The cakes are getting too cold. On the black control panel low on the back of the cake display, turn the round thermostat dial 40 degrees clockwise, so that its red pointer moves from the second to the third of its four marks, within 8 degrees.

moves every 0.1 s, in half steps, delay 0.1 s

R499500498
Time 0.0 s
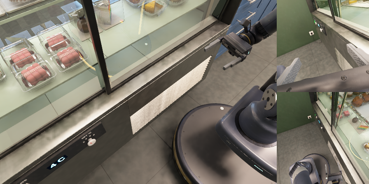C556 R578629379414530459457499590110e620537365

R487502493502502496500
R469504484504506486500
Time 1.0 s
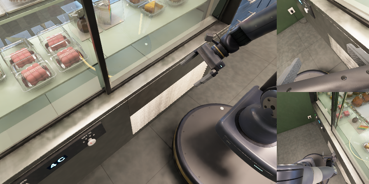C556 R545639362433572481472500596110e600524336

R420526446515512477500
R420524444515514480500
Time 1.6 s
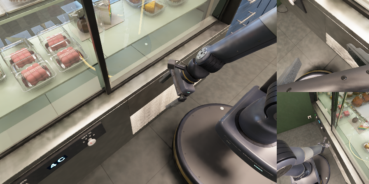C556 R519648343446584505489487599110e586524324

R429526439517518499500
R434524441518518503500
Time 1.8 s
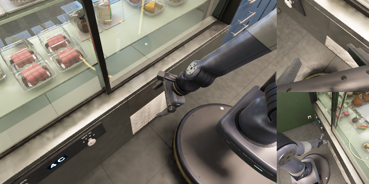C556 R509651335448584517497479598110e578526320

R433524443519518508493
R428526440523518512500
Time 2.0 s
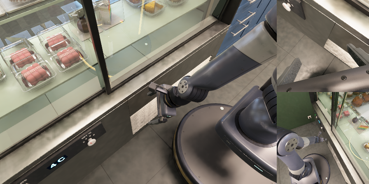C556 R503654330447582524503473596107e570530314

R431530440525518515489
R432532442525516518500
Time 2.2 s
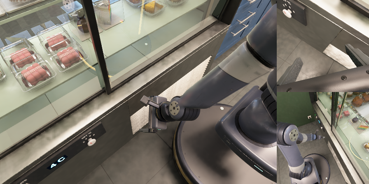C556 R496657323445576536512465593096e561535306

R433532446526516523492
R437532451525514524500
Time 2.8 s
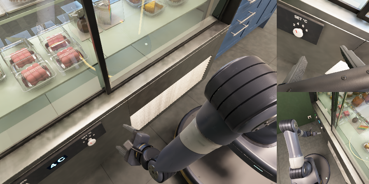C556 R474669307436545562537448577073e539563282

R446536462521506529493
R448536465521506529500
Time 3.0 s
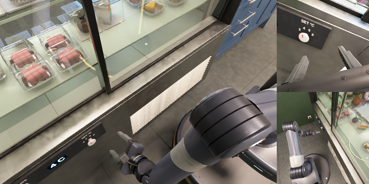C556 R468673303433533567545446571066e535575276

R451532465521508529492
R454530465520508530500
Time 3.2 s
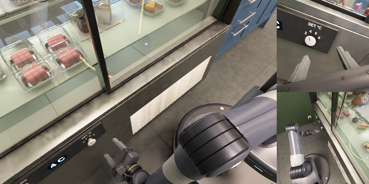C556 R463677299433520572553446565058e532588272

R462524469518508529500
R473516476513506523500
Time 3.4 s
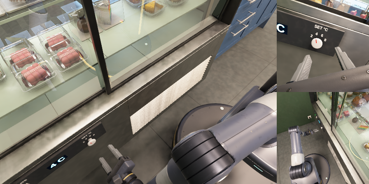C556 R458680296434507575562448559058e531600269

R483508483509504514500
R491502492504502507500
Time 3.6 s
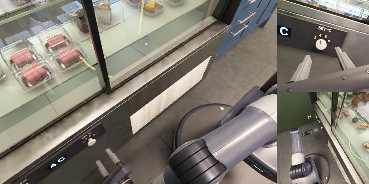C556 R456681294435501576566449556058e531607268

hold
hold
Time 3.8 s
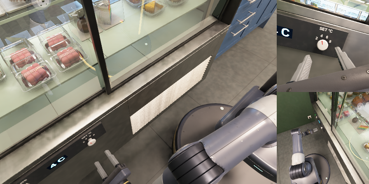C556 R456681293436500576566450556058e531608268

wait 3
R501498502
hold
hold
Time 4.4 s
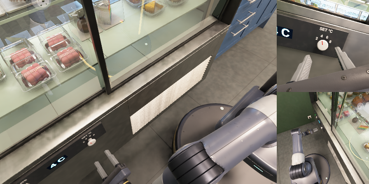C556 R456681294435500576566450556058e531608268

R482500522
R464504545
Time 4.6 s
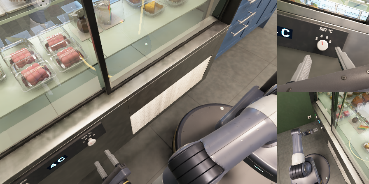C556 R453681297436500576566450556058e530608270

R456508557
R454506558
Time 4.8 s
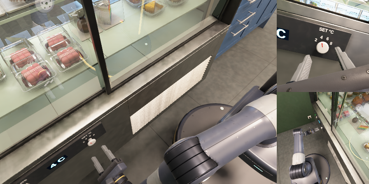C556 R448682303436500577566450556058e527610274

R461502550
R471500537500498500494
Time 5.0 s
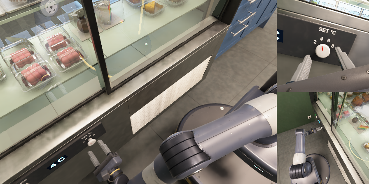C556 R445682307436500577566450556058e525612279

R481500521
R490498513
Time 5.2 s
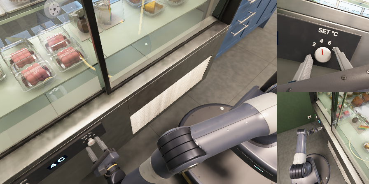C556 R442682310435500576566450556052e525613281

R495498507
hold
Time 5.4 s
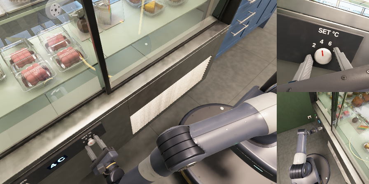C556 R441682311435500576566450556052e524613281

hold
R501498502500500500474
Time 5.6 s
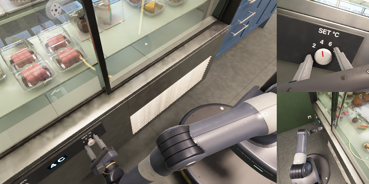C556 R441682311435500576566450556052e524613281

hold
hold
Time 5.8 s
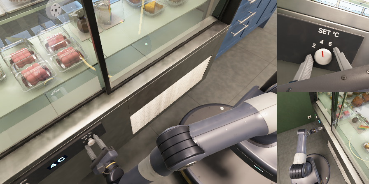C556 R441682311435500576566450556041e524613282

R502498499
hold
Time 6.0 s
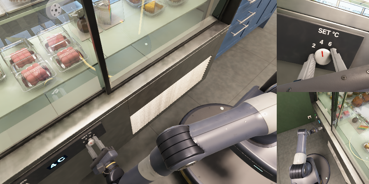C556 R441682311435500576566450556037e524613282

hold
R502498499498500501500
R502498499489500512500
R502498499479500525500
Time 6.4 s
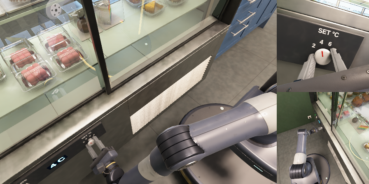C556 R441682311435500576567451557037e524613282

R502498499468500537500
R502498499461500544500
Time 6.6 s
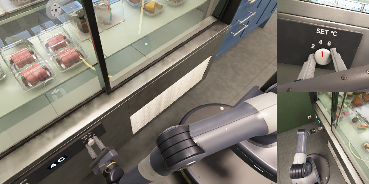C556 R441682311435500576573470562037e524613282

R502498499460500546500
R502498499463500543500
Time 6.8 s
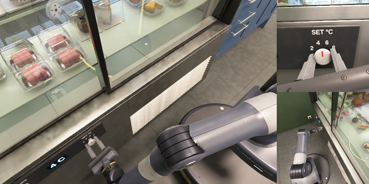C556 R441682311435500576576492565037e524613282

R502498499471500534500
R502498499481500524500
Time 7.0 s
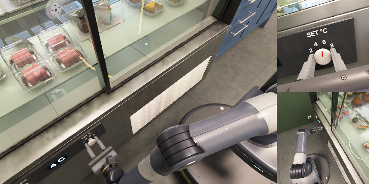C556 R441682311435500576576507565037e524613282

R502498499489500512500
hold
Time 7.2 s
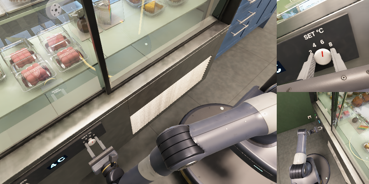C556 R441682311435500576575517564037e524613282

hold
R502498499500500500515
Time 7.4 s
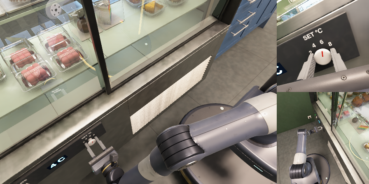C556 R441682311435500576575517564037e524612282

hold
hold
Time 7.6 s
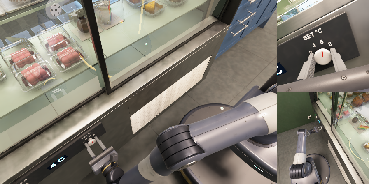C556 R441682311435500576575517564042e524612281

hold
R502498499500500500514
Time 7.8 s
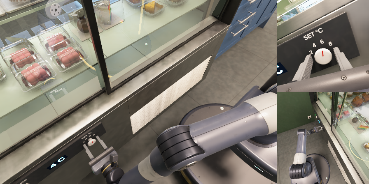C556 R442682311435500576575517564052e524612281

R511498488
R525498474500500500519
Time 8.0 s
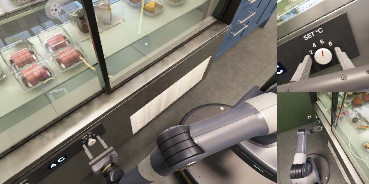C556 R442682310435500576575517564065e525612280

R543498455
R554498440500500500515
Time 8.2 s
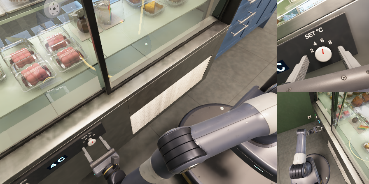C556 R445682306435500576575517564079e526611277

R556498436
R553498441
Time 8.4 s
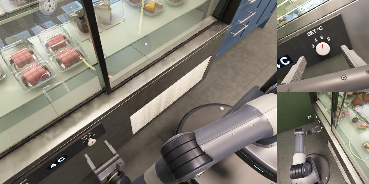C556 R453682297435500576575517564090e529609271

R542498453
R527498470
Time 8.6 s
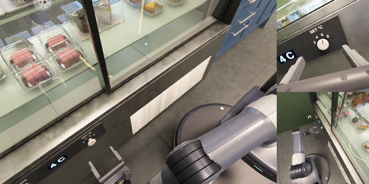C556 R458682292435500576575517564090e531608267

R514498486
hold
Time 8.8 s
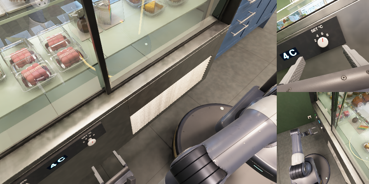C556 R459682290435500576575517564090e532608265

hold
hold
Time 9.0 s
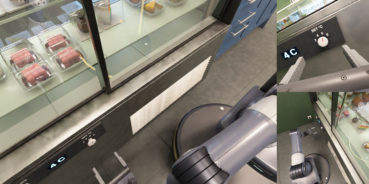C556 R459682290435500576575517564090e532608265

hold
hold
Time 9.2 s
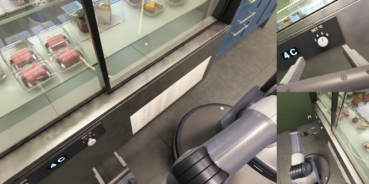C556 R459682290435500576575517564090e532608265

hold
hold
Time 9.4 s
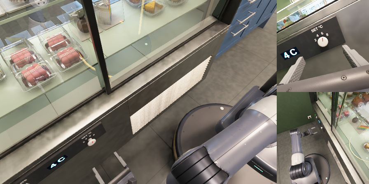C556 R459682290435500576575517564090e532608265

hold
hold
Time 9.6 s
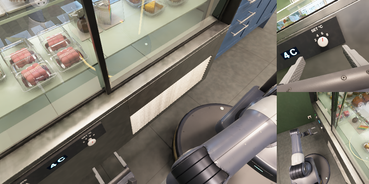C556 R459682290435500576575517564090e532608265

done
